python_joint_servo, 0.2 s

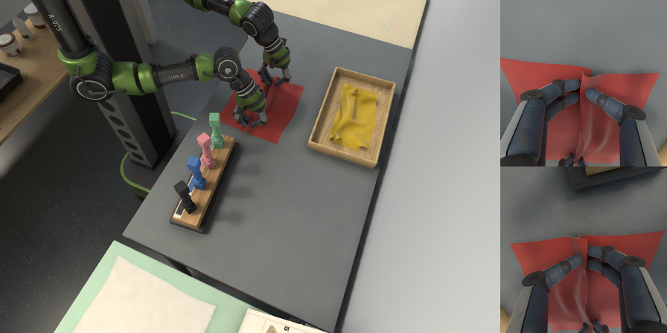R joints -31 -9 104 -22 -63 -143, 428 -54 -4, -1 0 -100, -100 2 1, 7, tips 0 -11 141, 12 13 143, -12 13 144. L joints -15 -13 109 -10 -57 -164, 433 140 -5, -1 0 -100, 100 -3 -1, 9, tips 0 12 141, 12 -14 143, -12 -14 143. Torso joints 677. Base. Camera 670 -625 841, -19 44 -88, 92 39 0
right.servo_j([-0.543, -0.150, 1.823, -0.392, -1.104, -2.501])
right.gripper.move(0.007)
right.move_thumb(0.000, -0.011, 0.141)
right.move_index(0.012, 0.013, 0.143)
right.move_middle(-0.012, 0.013, 0.144)
left.servo_j([-0.270, -0.231, 1.894, -0.179, -1.000, -2.857])
left.gripper.move(0.009)
left.move_thumb(0.000, 0.012, 0.141)
left.move_index(0.012, -0.014, 0.143)
left.move_middle(-0.012, -0.014, 0.143)
torso.move(0.677)
base.move(0.000, 0.000, 0.000)

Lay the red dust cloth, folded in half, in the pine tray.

right.servo_j([-0.542, -0.149, 1.827, -0.391, -1.107, -2.504])
right.gripper.move(0.015)
right.move_thumb(0.000, -0.016, 0.145)
right.move_index(0.012, 0.016, 0.146)
right.move_middle(-0.012, 0.015, 0.147)
left.servo_j([-0.268, -0.232, 1.899, -0.177, -1.003, -2.860])
left.gripper.move(0.000)
left.move_thumb(0.000, 0.007, 0.140)
left.move_index(0.012, -0.009, 0.143)
left.move_middle(-0.012, -0.009, 0.143)
